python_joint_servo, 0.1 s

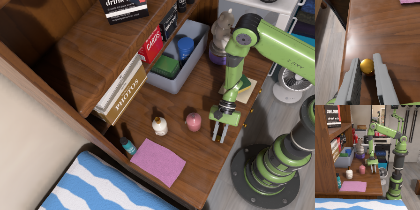R joints -2 64 120 -78 -58 -170, 288 192 777, -13 76 -64, 99 17 0, 20. Camera 200 503 1681, 38 -33 -87, -84 -52 -17
arm.servo_j([-0.043, 1.118, 2.090, -1.368, -1.012, -2.964])
arm.gripper.move(0.020)

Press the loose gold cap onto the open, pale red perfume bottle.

arm.servo_j([-0.033, 0.969, 2.161, -1.371, -1.020, -2.859])
arm.gripper.move(0.001)
